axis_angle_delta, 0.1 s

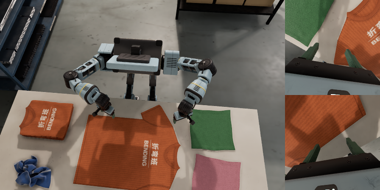R 519 -171 955, 0 0 -100, -43 -90 0, 86. L 527 337 981, 0 0 -100, 43 -90 0, 86. Base. Camera 1093 172 2418, -45 -7 -89, -10 99 -3

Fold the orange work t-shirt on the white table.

right position: 0.8 -2.4 -0.4; rotation: 0.00 0.00 -1.00 7.5; gripper: 8.1
left position: 0.7 -0.4 -0.6; rotation: 0.00 0.00 1.00 7.0; gripper: 8.1
base: 0.0 0.0 0.0
